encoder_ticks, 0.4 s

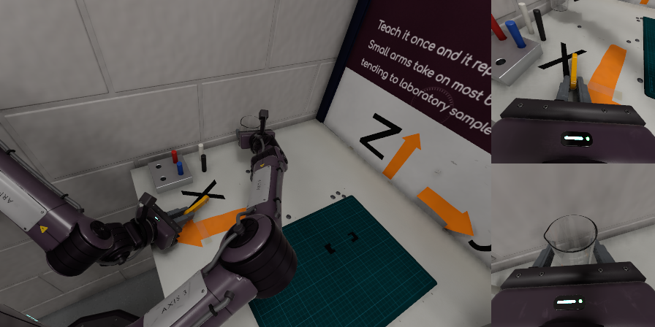R joints -62 144 35 64 7 18 -58, 807 -251 844, 79 45 -42, 50 -87 0, 70. L joints 130 -14 -108 109 -65 -31 14, 453 -182 797, 80 -34 -49, -39 -92 0, 14. Torso joints 435. Camera 149 -392 1378, 68 14 -72, 29 -95 9
1343,3684,2451,2777,2124,2250,1383,70,3530,1888,825,3286,1311,1694,2210,14,435

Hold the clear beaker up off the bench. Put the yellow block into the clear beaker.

1452,3640,2421,2869,2089,2250,1373,61,3558,1934,862,3323,1289,1722,2206,0,436
